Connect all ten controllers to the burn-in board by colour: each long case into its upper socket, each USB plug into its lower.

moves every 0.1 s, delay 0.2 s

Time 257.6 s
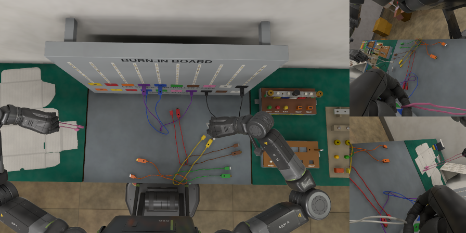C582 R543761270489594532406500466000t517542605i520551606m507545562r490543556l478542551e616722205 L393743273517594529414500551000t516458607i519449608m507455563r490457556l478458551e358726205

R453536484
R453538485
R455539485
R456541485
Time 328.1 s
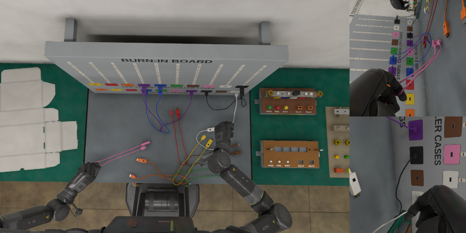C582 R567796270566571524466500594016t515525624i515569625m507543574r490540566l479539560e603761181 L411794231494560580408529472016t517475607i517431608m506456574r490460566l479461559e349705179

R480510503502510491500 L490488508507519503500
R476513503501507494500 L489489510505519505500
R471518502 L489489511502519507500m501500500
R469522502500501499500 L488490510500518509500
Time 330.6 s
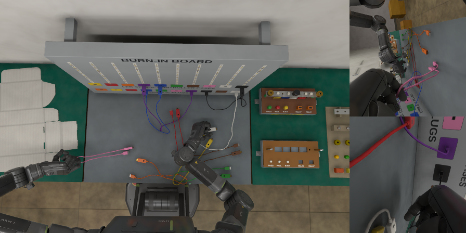C582 R548815271580559513484500599016t515525624i515569625m507543574r490540566l479539560e573781190 L397782242535559573410500543016t517475607i517431608m506456574r490460566l479461559e360677202

R500512500t500505500i500494500
R501508500t500505500i501494500
R501503500t500500499i500498500
Rt502505498i501494498m500500499r500500499l500500499
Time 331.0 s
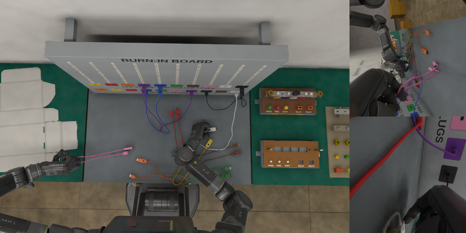C582 R548819271580559513484500599006t515531625i515563626m507543574r490540566l479539560e572781189 L397782242535559573410500543016t517475607i517431608m506456574r490460566l479461559e360677202

Rt502510497i502489496m500500497r500500497l500500497
Rt502513496i502486495l501500497
Rm500500497r500500497
Rm500500497r500500497l501501498
Rm500500497l500500498
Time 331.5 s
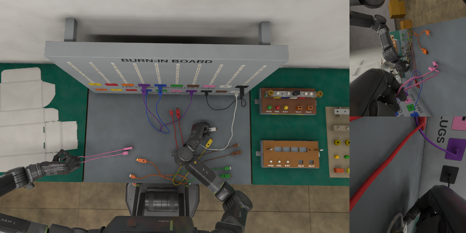C582 R548820271580559513484500599004t515533624i515561625m507544571r490540563l479539557e572781189 L397782242535559573410500543016t517475607i517431608m506456574r490460566l479461559e360677202

Rm500500497r500500497l500500498
Rm500500497r500500497l500500498
hold
R501498500t503520493i504479492m500500497r499501498l500501498
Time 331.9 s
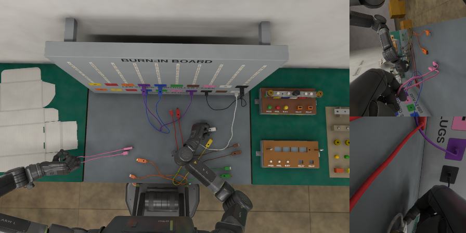C582 R548820271580559513484500599004t515533624i515561625m507544568r491540560l479540554e572781189 L397782242535559573410500543016t517475607i517431608m506456574r490460566l479461559e360677202

R501492500t505531487i506470485
R501484499t505531486i506469484m500501498
R501477499t505532486i505469484m500501498r500501499l500501499
R502472497
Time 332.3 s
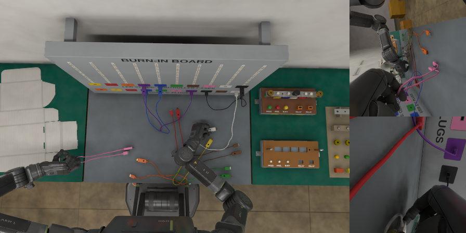C582 R548818271580559513484500599003t515534624i516560625m507544565r490541558l479541552e572781189 L397782242535559573410500543016t517475607i517431608m506456574r490460566l479461559e360677202

R504468494r500501499l500501499
R506466488e511495500
R508464481e514494496
R510464476t505532485r500501499e516494493
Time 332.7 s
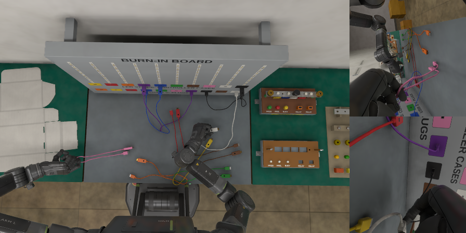C582 R548807269580559513484500599003t515534624i516560625m507545563r490542557l478542551e574780189 L397782242535559573410500543016t517475607i517431608m506456574r490460566l479461559e360677202

R512464472499500500500e517493489
R513468475497497501500e519491491
R512473484494494503500e521489494
R510478494491490505500e522487500
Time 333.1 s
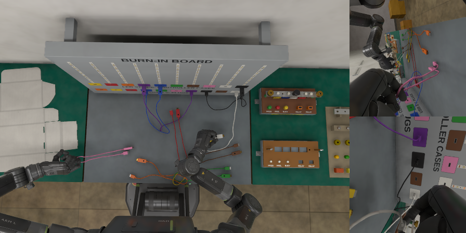C582 R552793260579559513483501599003t515534624i516560625m507545563r490543556l478542551e581778187 L397782242535559573410500543016t517475607i517431608m506456574r490460566l479461559e360677202

R509479503489487506500
R508481508488485507500
R508483512488485506500
R507486514488485505500
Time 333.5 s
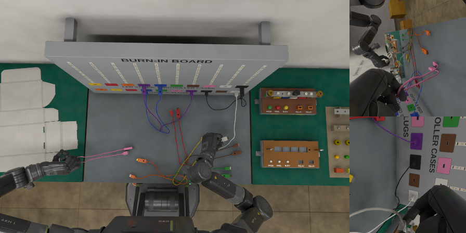C582 R555785258573566517468511594003t515534624i516560625m507545563r490543556l478542551e589773186 L397782242535559573410500543016t517475607i517431608m506456574r490460566l479461559e360677202

R506488516488484504500
R505489517489483504500
R505490517490482503500
R505491517492481502500
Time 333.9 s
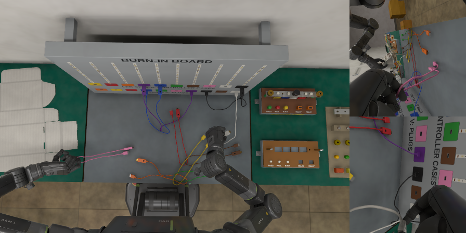C582 R557780263565573520448523583003t515534624i516560625m507545563r490543556l478542551e596766191 L397782242535559573410500543016t517475607i517431608m506456574r490460566l479461559e360677202

R505491518494481501500
R505490518497480501500 L501499500
R505490518499480501500
R505490518502480501500t506531485
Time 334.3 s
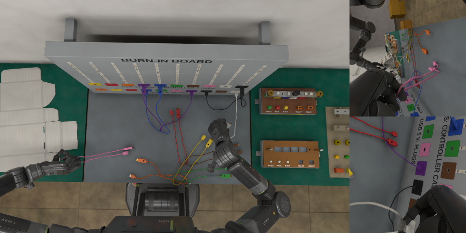C582 R559776270557577528429529564003t515534624i516560625m507545563r490543556l478542551e601759195 L397782242535559573410500543016t517475607i517431608m506456574r490460566l479461559e360677202

R505491518505480501500
R505492518508481502500
R505494517509482503500
R505495518511483505500
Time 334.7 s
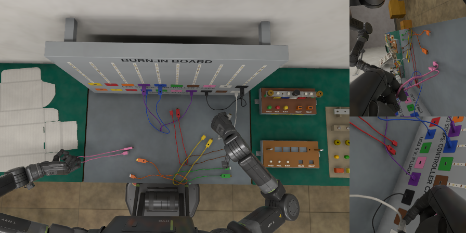C582 R560772279545576548413526541003t516534624i516560625m507545563r490543556l478542551e608751193 L398782242535559573410500543016t517475607i517431608m506456574r490460566l479461559e360677202

R504497518511483506500
R504499519511484506500
R503501520512484507500
R504504521512485508500
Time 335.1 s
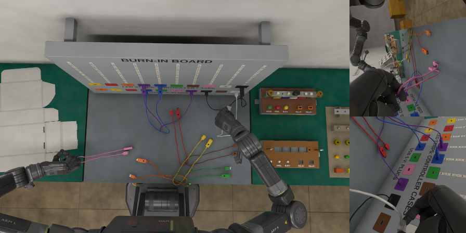C582 R561771286529571564405516525003t516534624i516560625m507545563r490543556l478542551e611748189 L398782242535559573410500543016t517475607i517431608m506456574r490460566l479461559e360677202

R503506521511486508500e496507498
R503509520509488507500
R501510518507491506500
R501510516505494504500
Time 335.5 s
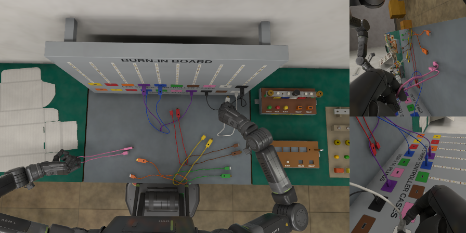C582 R561772295508562578400503508003t516534624i516560625m507545563r490543556l478542551e612748187 L398782242535559573410500543016t517475607i517431608m506456574r490460566l479461559e360677202

R500510513
R500508509
hold
hold
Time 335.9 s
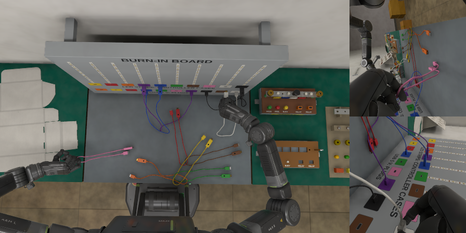C582 R561776301500558582400498501003t516534624i516560625m507545563r490543556l478542551e607753190 L398782242535559573410500543016t517475607i517431608m506456574r490460566l479461559e360677202

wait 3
R500499500
hold
hold
R500499502
R500498505500499499500
R501498507500498498500
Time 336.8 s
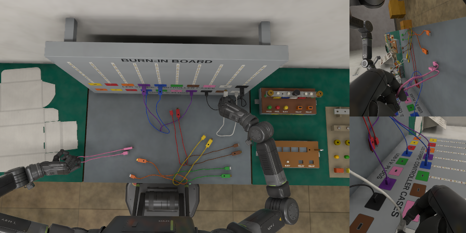C582 R561777301500558581400499501003t516534624i516560625m507545563r490543556l478542551e607754191 L398782242535559573410500543016t517475607i517431608m506456574r490460566l479461559e360677202

R501498507
R501500506
R500500505500499500500
R500499504500499497500
